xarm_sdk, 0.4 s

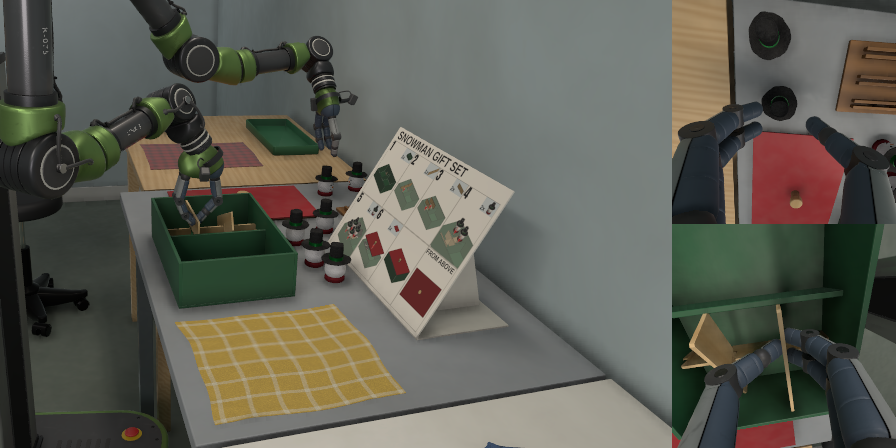R 300 49 82, -9 -2 -100, -98 -19 10, 0, tips 0 -8 144, 12 7 146, -12 8 146. L 632 426 132, 14 3 -99, 21 -98 0, 45, tips 0 32 146, 12 -30 147, -12 -30 147. Base. Camera 324 -1352 636, 18 91 -37, 98 -16 8
right.set_servo_cartesian([299.8, 49.3, 81.9, 174.4, -0.1, -78.8])
right.set_gripper_position(0)
right.move_thumb(0.0, -8.1, 144.3)
right.move_index(11.5, 6.8, 146.4)
right.move_middle(-11.5, 7.6, 146.0)
left.set_servo_cartesian([631.9, 425.6, 131.7, 179.8, -8.0, 12.0])
left.set_gripper_position(300)
left.move_thumb(0.0, 31.7, 145.7)
left.move_index(11.5, -29.9, 146.9)
left.move_middle(-11.5, -29.9, 146.9)
base.move(0.0, 0.0, 0.0)

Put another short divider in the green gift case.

right.set_servo_cartesian([299.4, 49.4, 52.8, 174.4, -0.2, -79.1])
right.set_gripper_position(2)
right.move_thumb(0.0, 8.6, 135.5)
right.move_index(11.5, -9.1, 138.5)
right.move_middle(-11.5, -5.2, 140.0)
left.set_servo_cartesian([631.9, 425.7, 131.6, 179.8, -8.0, 12.0])
left.set_gripper_position(302)
left.move_thumb(0.0, 31.7, 145.9)
left.move_index(11.5, -30.3, 147.2)
left.move_middle(-11.5, -30.3, 147.2)
base.move(-0.2, 0.1, 0.0)
